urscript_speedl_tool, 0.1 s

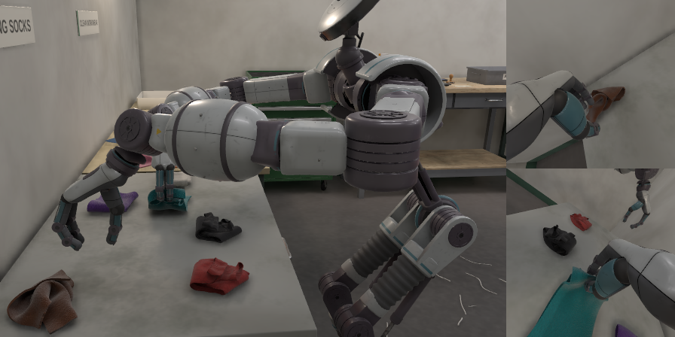R -261 520 1371, 2 100 -10, 12 -10 -99, 2, tips 23 49 152, 30 71 154, 5 70 153. L -324 432 893, 1 100 0, 99 -1 13, 45, tips 21 -25 153, 30 -90 155, 5 -90 154. Base. Camera 1394, 0 30 95, 100 -1 0

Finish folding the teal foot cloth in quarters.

speedl(in_tool([0.003, -0.050, -0.033, -0.41, -0.01, 0.06]), a=5) # right
rq_move(255) # right
set_thumb([0.000, 0.000, 0.000]) # right
set_index([0.000, 0.000, 0.000]) # right
set_middle([0.000, 0.000, 0.000]) # right
speedl(in_tool([0.000, 0.000, 0.000, 0.00, 0.00, 0.00]), a=5) # left
rq_move(158) # left
set_thumb([0.000, 0.000, 0.000]) # left
set_index([0.000, 0.000, 0.000]) # left
set_middle([0.000, 0.000, 0.000]) # left
set_base([0.000, 0.000, 0.00])
